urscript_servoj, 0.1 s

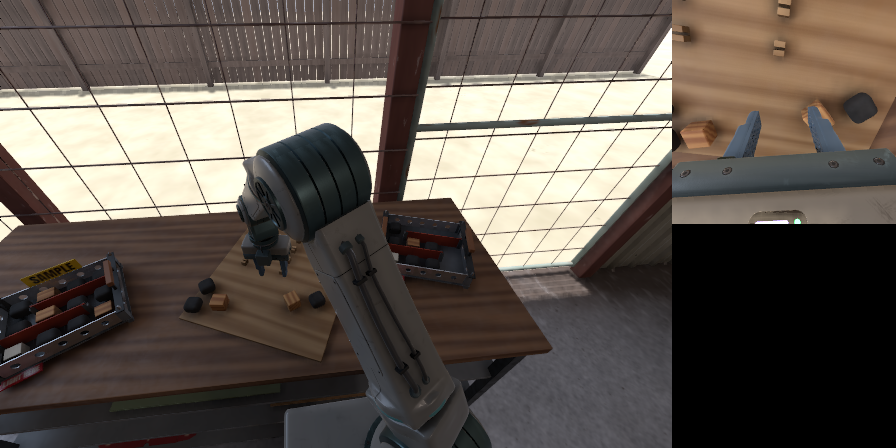R joints -38 30 -10 105 7 45 35, 490 247 964, 0 0 -100, -19 -98 0, 52. Torso joints 547. Base. Camera 6 139 1565, 73 -10 -68, -13 -99 0
servoj([-0.6613, 0.5275, -0.1793, 1.8353, 0.1247, 0.7915, 0.6064])
rq_move(134)
set_torso([0.547])
set_base([0.000, 0.000, 0.0000])

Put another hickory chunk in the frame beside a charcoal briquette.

servoj([-0.7657, 0.5905, -0.1607, 1.7317, 0.1187, 0.8305, 0.7197])
set_base([0.000, 0.000, -0.0002])
